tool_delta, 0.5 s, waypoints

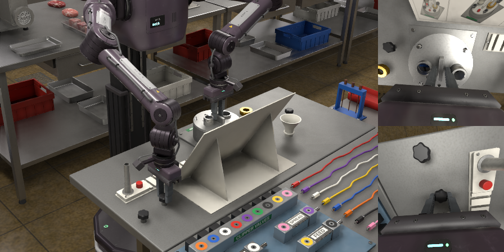R -62 980 1321, 0 100 -1, -62 1 78, 30. L 118 912 1731, 0 100 0, -75 0 -67, 21. Base. Camera 1013, 1 49 87, 100 -1 0

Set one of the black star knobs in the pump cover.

R500500479500500500470 L501500483 B500500500
